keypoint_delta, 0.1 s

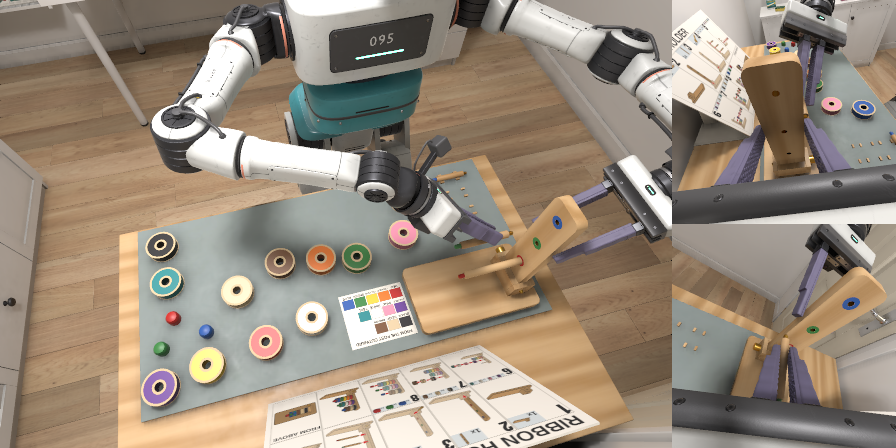R 271 625 324, 82 57 -8, 22 -44 -87, 13. L 364 603 303, -79 57 -21, -25 0 97, 60. Base. Camera 799, -1 88 48, 100 1 0

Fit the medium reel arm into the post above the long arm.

R503482474506490476500499500 L500500500502500489497500509 B500500500
